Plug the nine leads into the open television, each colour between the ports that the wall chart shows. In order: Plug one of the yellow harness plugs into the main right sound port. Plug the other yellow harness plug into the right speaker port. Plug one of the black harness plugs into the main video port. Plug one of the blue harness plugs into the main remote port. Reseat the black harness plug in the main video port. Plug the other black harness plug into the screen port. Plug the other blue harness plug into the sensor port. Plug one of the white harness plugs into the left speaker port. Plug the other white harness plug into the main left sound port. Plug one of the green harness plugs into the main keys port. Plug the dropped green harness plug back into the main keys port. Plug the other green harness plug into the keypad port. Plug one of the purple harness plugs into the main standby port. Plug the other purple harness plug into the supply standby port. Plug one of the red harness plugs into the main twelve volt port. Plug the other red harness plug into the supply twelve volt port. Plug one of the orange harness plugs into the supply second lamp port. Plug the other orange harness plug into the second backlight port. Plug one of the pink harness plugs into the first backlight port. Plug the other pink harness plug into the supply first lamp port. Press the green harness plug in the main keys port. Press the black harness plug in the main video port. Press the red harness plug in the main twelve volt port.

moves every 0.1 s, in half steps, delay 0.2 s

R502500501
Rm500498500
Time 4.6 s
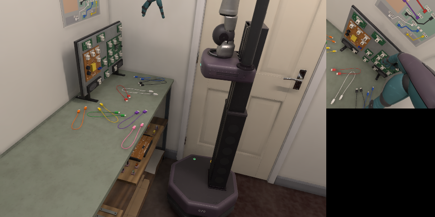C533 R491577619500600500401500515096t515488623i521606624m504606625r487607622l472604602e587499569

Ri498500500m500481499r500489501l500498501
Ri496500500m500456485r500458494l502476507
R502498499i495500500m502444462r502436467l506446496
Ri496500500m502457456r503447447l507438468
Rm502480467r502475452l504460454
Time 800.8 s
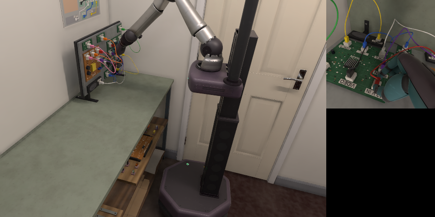C533 R426636646428504569504600499004t516533624i516559626m507545563r490542556l478542551e516541589

R492498502
R492498502502498499500
R490498503
hold
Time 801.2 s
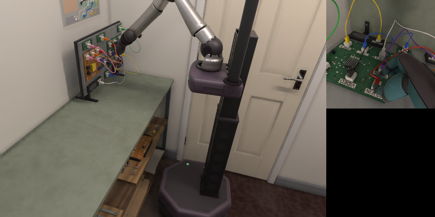C533 R426636646428505570506600498004t516533624i516559626m507545563r490543555l478542551e515541588

hold
R492496502t500523491i505472487
hold
hold
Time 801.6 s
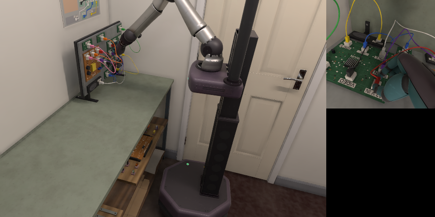C533 R426636646428505569506600499004t517533623i516559626m507545563r490543555l478542551e515541588

R499498502
R504498501
R506498500
Rt500518494i503478491
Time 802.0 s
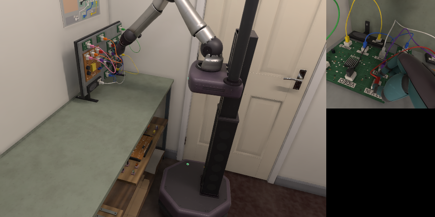C533 R426636646428505569506600499004t517533624i517559626m507545562r490543555l478542551e515541589

R502498499t500506499i501492498
R500498500t500499500i499501500
Rt500497500i496503500
Rt500495499i498505499
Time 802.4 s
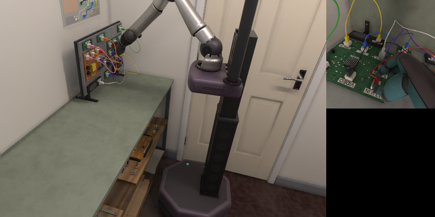C533 R426636646428505569506600499005t517532624i520560626m507545562r490543555l478542551e516541589

Rt499491500i498509499m500499505r500498504l500498504
R504498499t499494501i498508499m500498507r500499503l500499503
R508498493t498497501i498504500m500498508r500498507l501498506
R516498489i499500500m499500506r500499503
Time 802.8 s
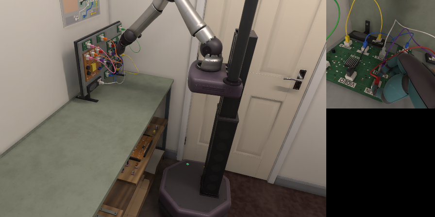C533 R426636646428505569506600499015t517526624i516567626m507544565r490542557l478541552e515541589

R530496476t499501500m499500505r500497504l500500503
R544496466m500500502r500498503l500500502
R555494454m500500502r500499503l500500502
R558496451l501499502
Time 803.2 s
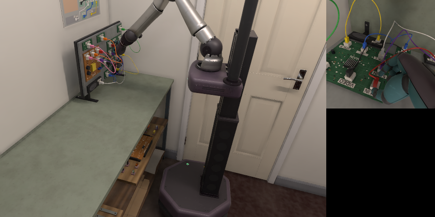C533 R428636644428505569506600499017t515524624i515570626m506543573r490540562l478540557e518539588

R544496464r500501501
Rr500501501
hold
R504500499
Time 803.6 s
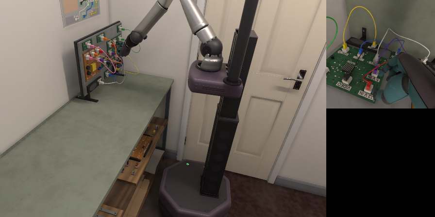C533 R436635637428505569506600499017t515525624i515570626m506543574r490540565l479539559e522535587

hold
hold
hold
R524484495499498498500t500494500i500505500
R546468495501494496500t500491500i500508500
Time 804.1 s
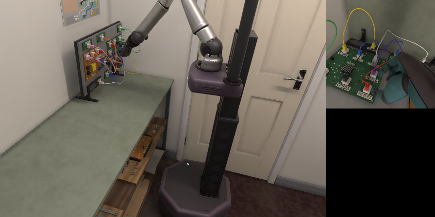C533 R437636636428505569506600499017t515525624i515570626m506543574r490540566l479539559e522535587

R579446499505488490500t500492500
R600432508508480485500
R611420515511474482500
R613416516511470480500
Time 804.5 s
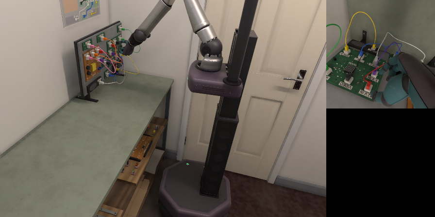C533 R444630636425506566509600501028t515517624i515577626m506543574r490540566l479539559e531527584

R611412509510466478500
R608408497508464479500
R595404476506462479500
R576404452501460483500
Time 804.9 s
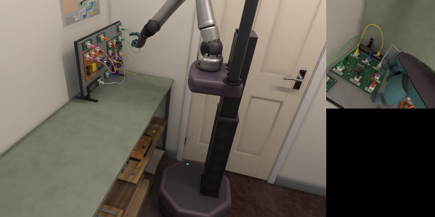C533 R462617637416512553520598509029t515516624i515578626m506543574r490540566l479539559e550517573

R544416422492462486500
R515432402482464489500
R483454388475470493500
R461468382471472494500
